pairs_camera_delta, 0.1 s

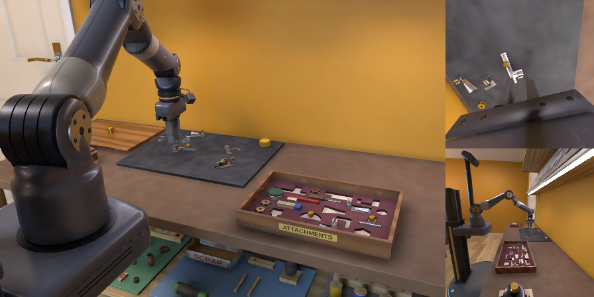R -150 -34 1318, 6 92 38, -37 37 -85, 23. Base. Camera 515, -6 -92 -38

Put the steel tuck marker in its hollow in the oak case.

position x=+0 y=+2 z=+0 | base forward=+0 left=+0 turn_left=+0.0
